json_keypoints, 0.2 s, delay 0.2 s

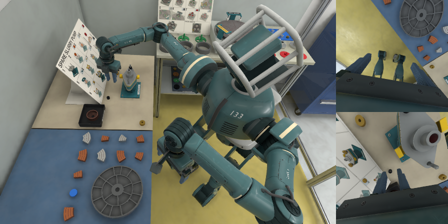R 332 -550 120, -1 1 -100, -57 82 1, 29. L 413 55 247, 0 0 -100, 0 -100 0, 110. Base. Camera 627 235 889, -42 -45 -79, -79 61 8
{"right": {"points": [333.8, -551.1, 239.7, 346.2, -570.2, 119.4, 318.5, -530.2, 120.1]}, "left": {"points": [413.0, 55.5, 367.4, 413.3, -9.5, 247.5, 413.1, 120.5, 247.4]}, "base": [0.0, 0.0, 0.000]}

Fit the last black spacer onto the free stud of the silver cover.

{"right": {"points": [376.4, -540.0, 164.2, 395.8, -554.7, 44.2, 356.6, -526.0, 44.2]}, "left": {"points": [413.0, 55.7, 367.3, 413.2, -9.4, 247.3, 413.0, 120.6, 247.2]}}
